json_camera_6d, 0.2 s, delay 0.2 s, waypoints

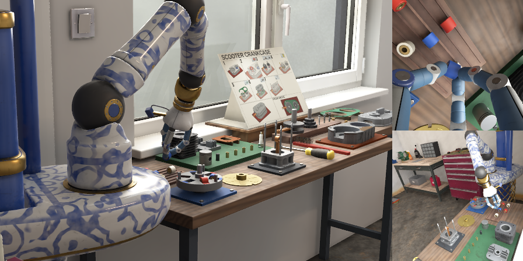R -80 59 1947, -27 85 44, 34 -35 88, 12, tips 0 -24 147, 7 5 146, -7 5 146. Base. Camera 567, 1 -98 -22
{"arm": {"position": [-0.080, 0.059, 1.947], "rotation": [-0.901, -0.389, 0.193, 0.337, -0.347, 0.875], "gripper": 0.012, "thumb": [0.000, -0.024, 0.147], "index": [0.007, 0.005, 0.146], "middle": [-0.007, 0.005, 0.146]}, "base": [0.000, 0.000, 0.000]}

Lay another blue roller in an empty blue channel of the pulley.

{"arm": {"position": [-0.067, 0.057, 1.905], "rotation": [-0.969, -0.239, -0.057, 0.054, -0.434, 0.900], "gripper": 0.000, "thumb": [0.000, -0.013, 0.143], "index": [0.001, -0.002, 0.142], "middle": [-0.002, -0.001, 0.143]}, "base": [0.000, 0.000, 0.000]}
